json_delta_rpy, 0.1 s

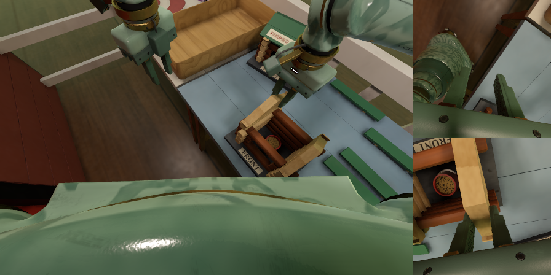R 374 -203 1008, -1 -1 -100, 83 55 -1, 22. L 428 107 1050, 0 0 -100, 76 -65 0, 36. Base. Camera 133 -1 1326, 39 -1 -92, -3 -100 0

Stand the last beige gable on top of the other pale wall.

{"right": {"grip": 0.00}}
